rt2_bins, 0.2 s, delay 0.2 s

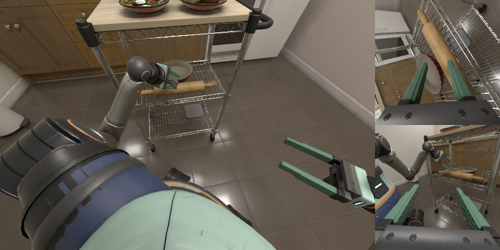R 341 -105 728, 5 100 -7, 98 -6 -18, 80. L 474 355 670, 75 4 -66, -66 -9 -75, 43. Camera 99 40 1030, 47 32 -83, 56 -83 0

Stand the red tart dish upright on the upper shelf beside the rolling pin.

0 128 128 128 128 128 128 0 123 122 128 127 126 126 103
